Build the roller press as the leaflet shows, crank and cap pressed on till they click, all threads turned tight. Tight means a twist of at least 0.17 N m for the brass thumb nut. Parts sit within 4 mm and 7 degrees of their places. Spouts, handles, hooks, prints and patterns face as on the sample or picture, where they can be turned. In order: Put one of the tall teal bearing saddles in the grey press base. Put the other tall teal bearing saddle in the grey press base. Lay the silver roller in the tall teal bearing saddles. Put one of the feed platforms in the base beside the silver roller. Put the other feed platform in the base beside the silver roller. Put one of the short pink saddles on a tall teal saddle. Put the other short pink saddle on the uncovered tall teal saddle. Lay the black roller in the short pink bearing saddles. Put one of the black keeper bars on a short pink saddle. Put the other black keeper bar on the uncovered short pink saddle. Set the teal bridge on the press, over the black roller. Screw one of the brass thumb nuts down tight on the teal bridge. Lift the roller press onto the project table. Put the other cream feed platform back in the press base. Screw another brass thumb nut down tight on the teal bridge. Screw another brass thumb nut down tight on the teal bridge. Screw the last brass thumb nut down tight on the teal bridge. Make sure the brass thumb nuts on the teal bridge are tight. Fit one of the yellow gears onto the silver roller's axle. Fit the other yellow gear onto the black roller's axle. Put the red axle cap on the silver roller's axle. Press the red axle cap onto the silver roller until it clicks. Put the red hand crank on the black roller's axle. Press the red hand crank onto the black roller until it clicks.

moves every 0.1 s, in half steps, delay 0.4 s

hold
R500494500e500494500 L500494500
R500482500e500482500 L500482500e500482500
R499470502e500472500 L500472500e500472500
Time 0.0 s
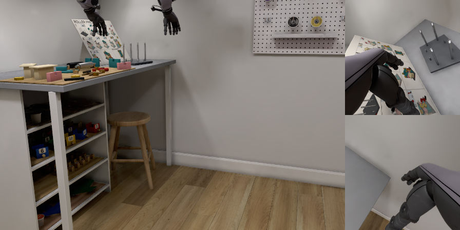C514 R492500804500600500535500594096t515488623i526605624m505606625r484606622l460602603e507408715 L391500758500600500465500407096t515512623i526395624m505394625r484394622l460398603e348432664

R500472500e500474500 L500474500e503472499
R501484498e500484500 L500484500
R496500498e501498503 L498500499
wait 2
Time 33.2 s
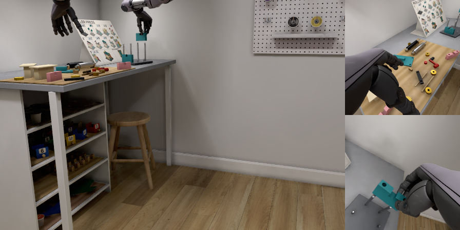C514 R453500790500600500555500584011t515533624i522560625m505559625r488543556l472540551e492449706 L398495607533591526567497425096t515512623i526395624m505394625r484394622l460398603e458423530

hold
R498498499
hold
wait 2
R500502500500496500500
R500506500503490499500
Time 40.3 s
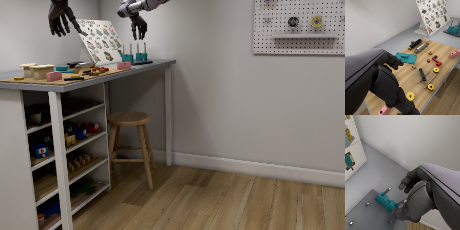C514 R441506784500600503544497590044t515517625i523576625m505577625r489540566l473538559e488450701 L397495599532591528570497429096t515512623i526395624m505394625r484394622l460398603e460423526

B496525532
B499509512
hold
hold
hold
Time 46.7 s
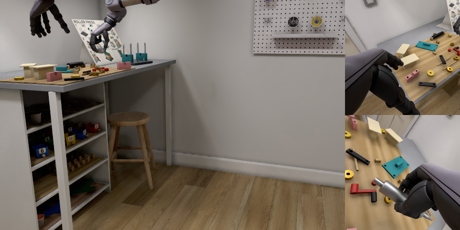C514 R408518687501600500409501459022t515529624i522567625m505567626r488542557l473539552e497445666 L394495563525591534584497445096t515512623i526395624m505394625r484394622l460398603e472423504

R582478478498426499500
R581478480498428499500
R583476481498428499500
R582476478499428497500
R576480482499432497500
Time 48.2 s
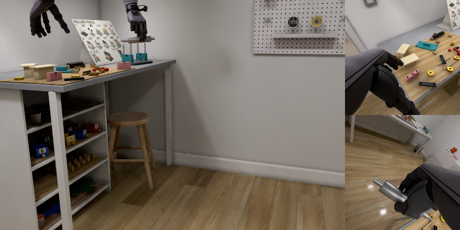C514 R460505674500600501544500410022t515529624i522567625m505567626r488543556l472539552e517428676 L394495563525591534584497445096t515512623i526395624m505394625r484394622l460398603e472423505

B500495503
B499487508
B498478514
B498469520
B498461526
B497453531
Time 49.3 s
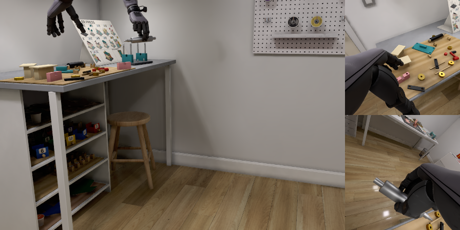C514 R461506694501600501552500415022t515529624i522567625m505567626r488543556l472539552e518428697 L406495577522591536589497454096t515512623i526395624m505394625r484394622l460398603e487423523

B497430546
B497429547
B497431545
B498435542
B498439540
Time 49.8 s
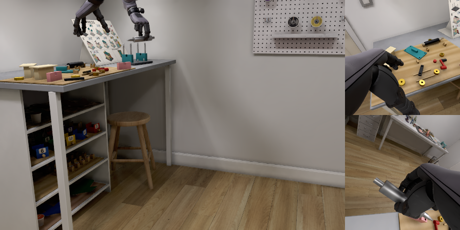C514 R458506728501600501565500424022t515529624i522567625m505567626r488543556l472539552e513428739 L422495604516591539595497468096t515512623i526395624m505394625r484394622l460398603e510423562

B497442538
B497448534
B497454530
Rt504532487i499483495m500481491l500501499 B498462525
B498471520
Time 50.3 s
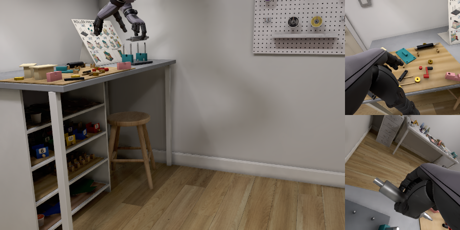C514 R449505761501600502577501436022t515529624i522567625m505567626r488543556l472539552e502428782 L433495633509591541599497484096t515512623i526395624m505394625r484394622l460398603e527423607

B499481513
B499489507
hold
hold
hold
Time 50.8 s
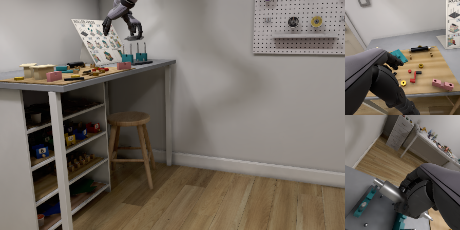C514 R441505780500600502582500443022t514529624i522567625m505567625r488543556l472540551e491428807 L438495650505591542600497494096t515512623i526395624m505394625r484394622l460398603e535423637

hold
hold
hold
R498528499
R497558496
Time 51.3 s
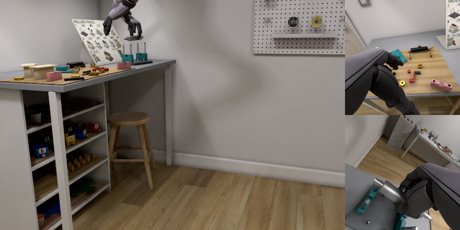C514 R441505781500600502583500444022t514529624i522567625m505567625r488543556l472540551e489428810 L439495652505591542600497494096t515512623i526395624m505394625r484394622l460398603e535423640

R496572489
R497568492498498499500
R498552495
R499534497
R498516499
hold
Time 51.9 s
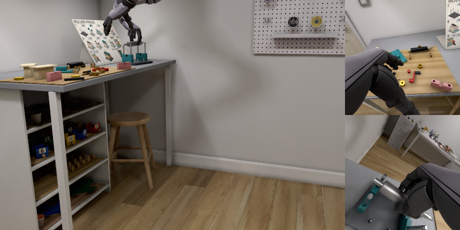C514 R440516780501600501583500444022t514529624i522567625m505567625r488543556l472540551e489435800 L439495652505591542600497494096t515512623i526395624m505394625r484394622l460398603e535423640

hold
hold
hold
hold
R501498498
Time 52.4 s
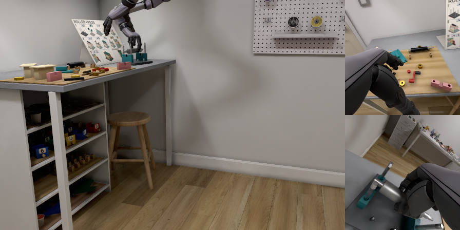C514 R440524779501600501583500445022t514529624i522567625m505567625r488543556l472540551e487440794 L439495652505591542600497494096t515512623i526395624m505394625r484394622l460398603e535423640

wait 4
R499502502499500502500
R499506502498498504500
R501510503496498503500
R502510501
R499508502499498502500
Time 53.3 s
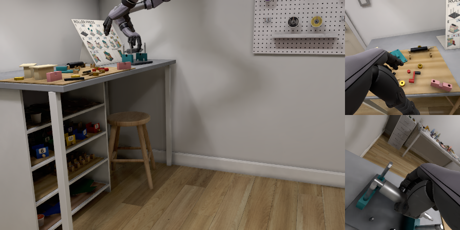C514 R440524779501600501583500445022t514529624i522567625m505567625r488543556l472540551e487440793 L439495652505591542600497494096t515512623i526395624m505394625r484394622l460398603e535423640

R499508502499498502500
R499510502
R499510502
R500510500
R500510500
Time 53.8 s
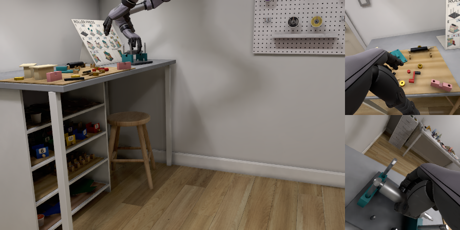C514 R440527780499600499584500446022t514529624i522567625m505567625r488543556l472540551e487440793 L439495652505591542600497494096t515512623i526395624m505394625r484394622l460398603e535423640

R500508500
R500506500
R500504500
hold
hold
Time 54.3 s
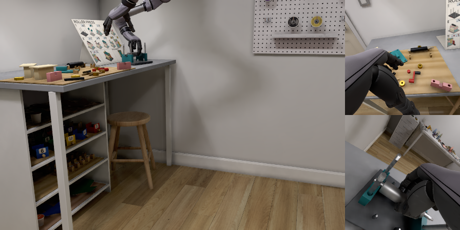C514 R440530780499600499584500446022t514529624i522567625m505567625r488543556l472540551e486442792 L439495652505591542600497494096t515512623i526395624m505394625r484394622l460398603e535423640

R500502500t502518495i499491498m500489496
Rt500502500i500499500m500499500
Rt500499500i500501500m500501500
hold
Ri500501500m500501500
Rt500500499i500501500m500501500
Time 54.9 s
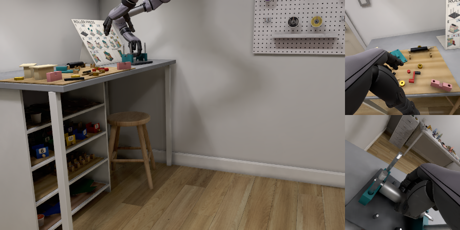C514 R440531780499600499584500446023t514528625i522567625m505567625r488543556l472540551e485442791 L439495652505591542600497494096t515512623i526395624m505394625r484394622l460398603e535423640

Rt500496500i500504500m500504500
Rt501490500i501508500m500507500r500498504l500498504
Rt501492500i501506500r500497506l501497505
Rt500496500i500502500m500502500r500498507l501498506
Ri500499500r500500506l500499505
Rt500501500r500500504
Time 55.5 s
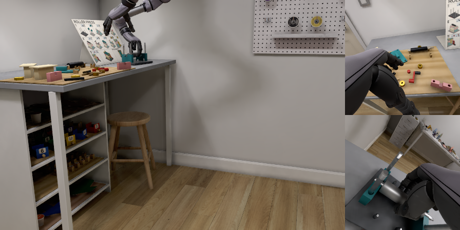C514 R440531780499600499584500446032t514524624i523571625m505571626r488543556l472540551e485442791 L439495652505591542600497494096t515512623i526395624m505394625r484394622l460398603e535423640

hold
Rl500500501
hold
R500498500
R500492500t500497500i500503500m500503500
R500478500t500494500i501506500m500506500
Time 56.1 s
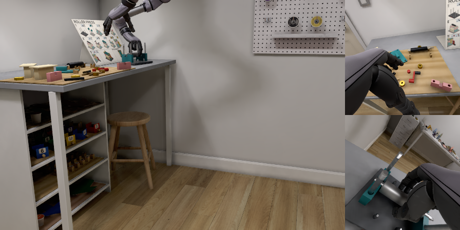C514 R440531780499600499584500446041t515519624i523575625m505575626r489540566l473537559e485442791 L439495652505591542600497494096t515512623i526395624m505394625r484394622l460398603e535423640

R500460500t500491500i501509500m500509500
R502440501t500489500i501510500m500510500
R502430501t500490500i501510500m500510500
R500434500
R500442500
R500454500
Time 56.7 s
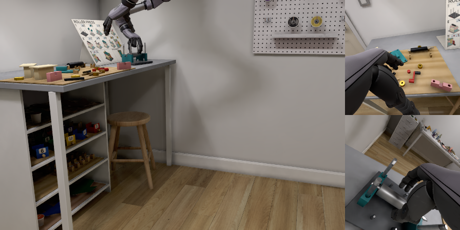C514 R440525780498600499584501446055t515512624i524582625m505582626r489540566l473537559e487440793 L439495652505591542600497494096t515512623i526395624m505394625r484394622l460398603e535423640

R500466500
R500476500
R500486500
R500494500
hold
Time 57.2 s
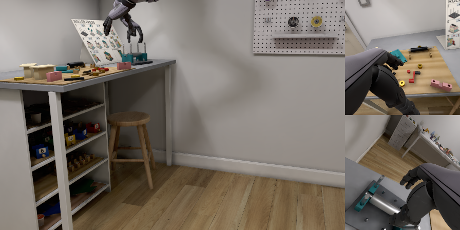C514 R440509780498600499584501446072t515504624i524590625m505590626r489540566l473537559e490432805 L439495652505591542600497494096t515512623i526395624m505394625r484394622l460398603e535423640

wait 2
B501504499
B501509498
B502516496
B503523495
B504531493
